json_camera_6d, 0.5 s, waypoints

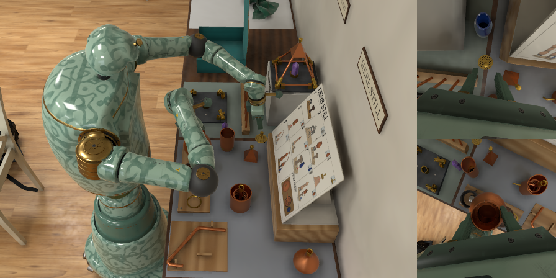R -42 -16 1548, 25 49 83, 60 60 -53, 59. L 212 -69 1772, 18 66 73, -11 75 -65, 38. Base. Camera 1400, -1 -66 -76
{"right": {"position": [-0.042, -0.016, 1.548], "rotation": [0.762, -0.631, 0.145, 0.597, 0.598, -0.535], "gripper": 0.059}, "left": {"position": [0.212, -0.069, 1.772], "rotation": [0.977, -0.036, -0.209, -0.112, 0.750, -0.652], "gripper": 0.038}, "base": [0.000, 0.000, 0.000]}

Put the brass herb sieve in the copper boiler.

{"right": {"position": [-0.086, -0.027, 1.628], "rotation": [0.738, -0.654, 0.164, 0.631, 0.583, -0.513], "gripper": 0.048}, "left": {"position": [0.213, -0.068, 1.774], "rotation": [0.977, -0.038, -0.212, -0.112, 0.752, -0.650], "gripper": 0.038}, "base": [0.000, 0.000, 0.000]}
